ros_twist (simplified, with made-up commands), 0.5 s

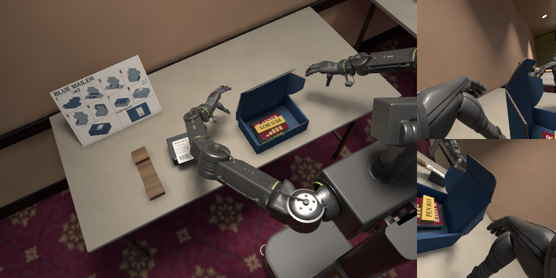R 582 -263 957, 23 18 -96, 76 59 29, 81, tips 12 -11 103, 18 89 104, 3 90 105, -10 90 102, -23 87 86. L 660 132 984, -3 -76 -65, -75 44 -49, 81, tips 13 11 103, 18 -89 104, 4 -90 105, -11 -90 102, -23 -88 86. Base. Camera -85 491 2112, 48 -15 -87, -45 -89 -9

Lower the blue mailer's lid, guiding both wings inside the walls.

right_twist: {linear: {x: 0.001, y: 0.065, z: -0.002}, angular: {x: 0.00, y: 0.00, z: 0.00}}
right_gripper: {position: 0.081}
right_thumb: {thumb_x: 0.000, thumb_y: 0.000, thumb_z: 0.000}
right_index: {index_x: 0.000, index_y: 0.000, index_z: 0.000}
right_middle: {middle_x: 0.000, middle_y: 0.000, middle_z: 0.000}
right_ring: {ring_x: 0.000, ring_y: 0.000, ring_z: 0.000}
right_little: {little_x: 0.000, little_y: 0.000, little_z: 0.000}
left_twist: {linear: {x: -0.018, y: -0.072, z: -0.002}, angular: {x: 0.00, y: 0.00, z: 0.00}}
left_gripper: {position: 0.081}
left_thumb: {thumb_x: 0.000, thumb_y: 0.000, thumb_z: 0.000}
left_index: {index_x: 0.000, index_y: 0.000, index_z: 0.000}
left_middle: {middle_x: 0.000, middle_y: 0.000, middle_z: 0.000}
left_ring: {ring_x: 0.000, ring_y: 0.000, ring_z: 0.000}
left_little: {little_x: 0.000, little_y: 0.000, little_z: 0.000}
cmd_vel: {linear: {x: 0.000, y: 0.000}, angular: {z: 0.000}}
